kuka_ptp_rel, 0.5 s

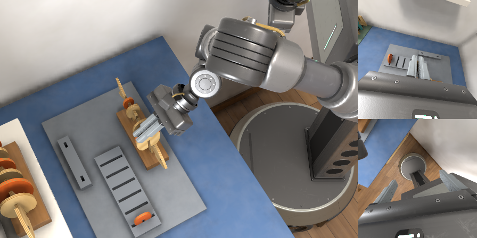R joints 153 -15 -93 101 -67 61 -146, 274 61 388, 1 -23 -97, -9 -97 23, 110. L joints 128 6 -141 127 -76 -29 54, 573 273 236, 72 40 -57, 49 -87 0, 6. Torso joints 721. Base. Camera 495 737 1277, -1 -44 -90, -100 0 1

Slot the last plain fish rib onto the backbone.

R: PTP_REL {A1 0.00, A2 0.13, A3 0.07, A4 0.13, A5 -0.01, A6 -0.02, A7 0.06}
L: PTP_REL {A1 0.15, A2 -5.60, A3 -2.16, A4 0.01, A5 2.37, A6 1.37, A7 4.32}
L: GRIP(0.5)
